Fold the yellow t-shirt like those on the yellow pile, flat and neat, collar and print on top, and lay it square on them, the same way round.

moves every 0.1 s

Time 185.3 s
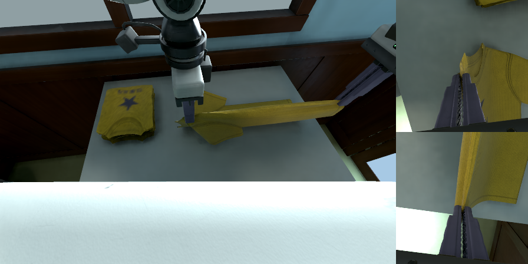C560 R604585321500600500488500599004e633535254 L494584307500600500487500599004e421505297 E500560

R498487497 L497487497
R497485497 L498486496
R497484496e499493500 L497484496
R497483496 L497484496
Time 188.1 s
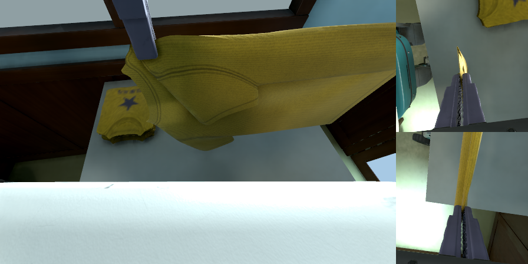C560 R594530308500600500487500599004e625497249 L484530294500600500487500599004e414483280 E500560

L499495499
hold
R500500500
hold
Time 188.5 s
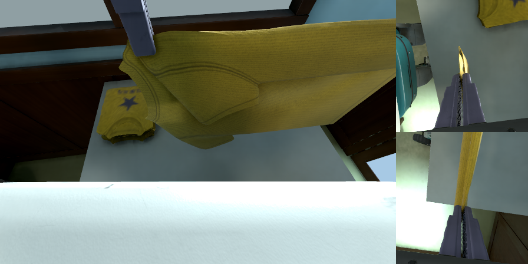C560 R594529308500600500487500599004e624496249 L484529294500600500487500599004e414483280 E500560

R500500500501500500500
hold
hold
hold
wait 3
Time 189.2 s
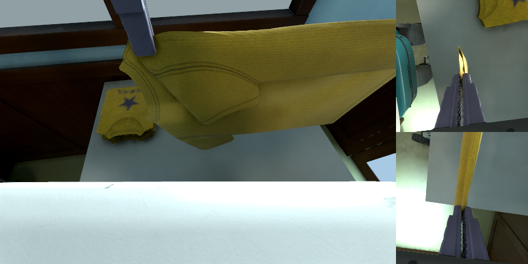C560 R594529308500600500487500599004e624496248 L484529294500600500487500599004e414483280 E500560

R499504501 L500503501501500500500
R499508502501500500500 L500508502
R499511503 L499511504501500500500
R499512504501500500500 L499511504
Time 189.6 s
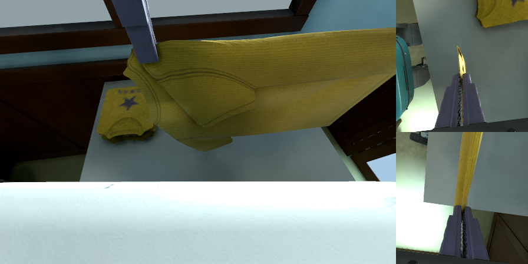C560 R594533309500600501487499599004e625498248 L484533295500600501487499599004e413484280 E500560

R499512506 L499512505
R500512506501500500500 L499513506501500500500
R500513507 L499513507
R499513507501500500500 L499513507501500500500
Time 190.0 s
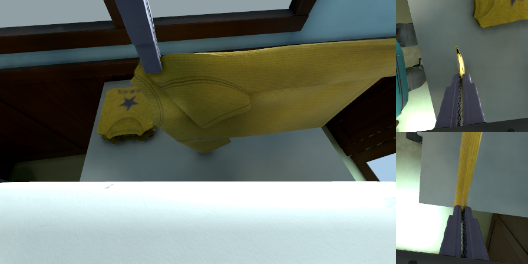C560 R594539312500600502487498599004e626500249 L484539298500600502487498599004e412487282 E500560

R498513509 L499513509501500500500
R499513510502500500500 L499512510501500500500e498503502
R499512512 L498513512501500500500e498503502
R498513513 L498513513
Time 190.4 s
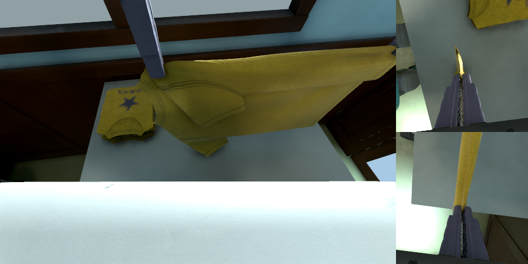C560 R593545317500600504487496599004e626501251 L483545302500600504487496599004e411489284 E500560

R498513515501500500500 L498513514501500500500
R498513516e497499505 L497513516502500500500
R498513516502500500500e496498506 L497513516
R498513517e497500508 L498513517
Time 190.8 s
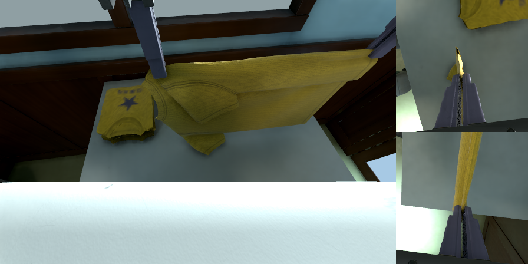C560 R592550324500600505487495599004e625501255 L482550309500600505487495599004e410492286 E500560

R498513518e496500509 L498513518501500501500
R497513518502500501500 L497513518502500501500
R497513518 L497513518
R498512518 L498513518
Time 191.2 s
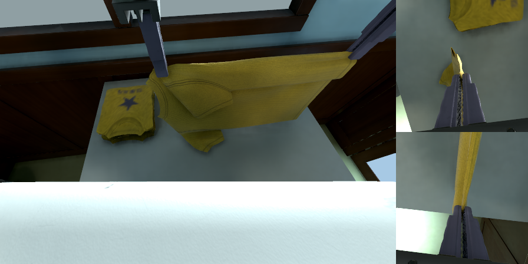C560 R591556332499600507487493599004e623501259 L481556317499600507487493599004e411496289 E500560

R498513518502500500500 L498513518501500500500
R497513518 L497513518502500500500
R498513517502500500500e497507512 L497513517502500500500
R498513517e497508512 L498513517502500500500
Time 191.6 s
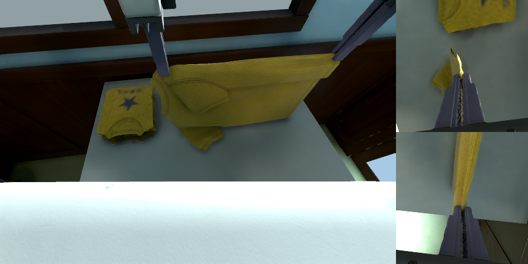C560 R590562340499600509487491599004e621503265 L480562325499600509487491599004e411500291 E500560

R498513517502500500500 L498513517
R498512516 L497513516501500500500
R498512516502500500500 L498512516502500500500e502503502
R497512517 L498512516
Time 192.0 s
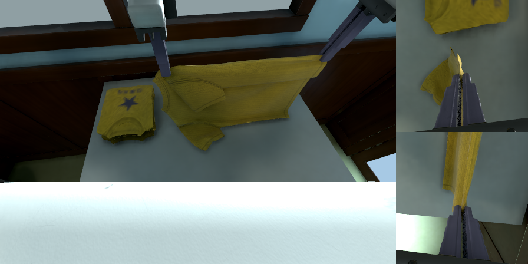C560 R589568347499599510487490599004e618505270 L479568333499599510487490599004e412502293 E500560

R498512516502500500500 L498511516502500500500
R498511516 L497511515
R498510515 L497510515
R498510514502500500500 L498511515501500501500
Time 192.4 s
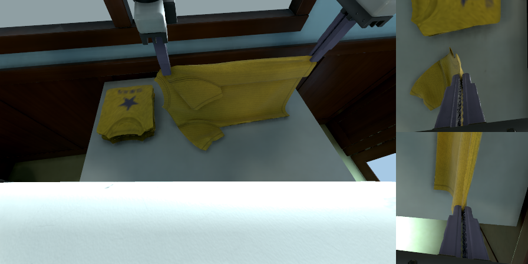C560 R588573354499599512487488598004e615507275 L478573339499599512487488598004e413505295 E500560

R498510514 L499510514502500501500
R499510513 L499509513
R498508513501500501500e493501508 L498508513
R498508512502500501500 L497508512501500500500
